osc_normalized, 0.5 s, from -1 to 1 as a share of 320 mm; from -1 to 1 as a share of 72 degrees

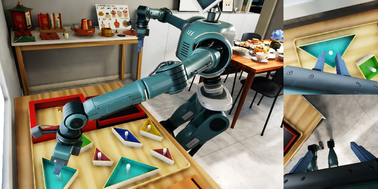R 373 -185 236, 0 0 -100, 0 -100 0, 110. L 523 648 78, 31 4 -95, 14 -99 0, 27. Base. Camera 255 1090 617, 6 -87 -49, -99 -11 8

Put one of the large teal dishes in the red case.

[0.000, 0.000, 0.000, 0.000, 0.000, 0.000, -1.00, 0.004, 0.002, -0.011, 0.000, 0.000, 0.000, 0.50, 0.000, 0.000, 0.000]
